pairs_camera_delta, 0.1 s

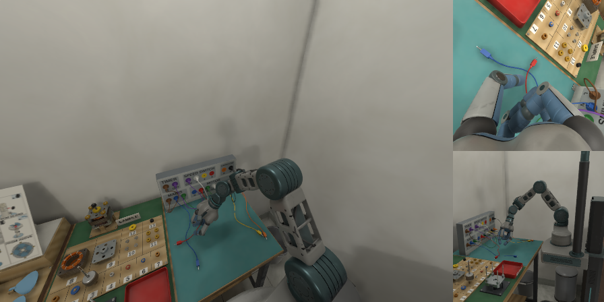R -146 362 716, -55 79 28, -28 -49 83, 21, tips 0 -22 158, -23 0 94, 0 18 157, 17 0 122. Base. Camera 763, 0 -86 -51

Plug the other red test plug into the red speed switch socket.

position x=-1 y=+0 z=+0 rotation rx=+0.0 ry=+0.2 rz=+0.1 grip=+1 thumb thumb_x=+0 thumb_y=+0 thumb_z=+0 index index_x=-1 index_y=+0 index_z=+5 middle middle_x=+0 middle_y=+0 middle_z=+0 ring ring_x=+7 ring_y=+0 ring_z=-14 | base forward=+0 left=+0 turn_left=+0.0
